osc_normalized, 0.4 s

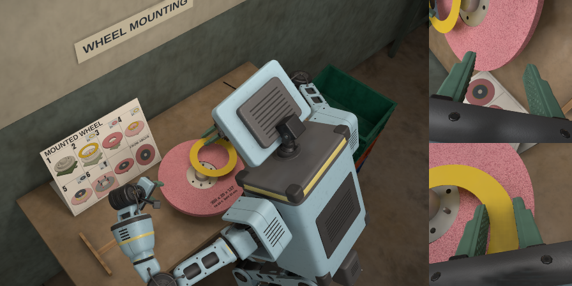R 474 -38 131, 43 63 -64, 84 -55 2, 29. L 441 300 200, -3 -69 -72, 2 72 -69, 55. Base. Camera -182 931 1733, 31 -49 -81, -79 -61 6

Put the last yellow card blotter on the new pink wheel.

[-0.018, 0.436, -0.055, -0.012, -0.005, 0.063, 0.53, 0.000, 0.000, 0.000, 0.000, 0.000, 0.000, 0.00, 0.000, 0.000, 0.000]
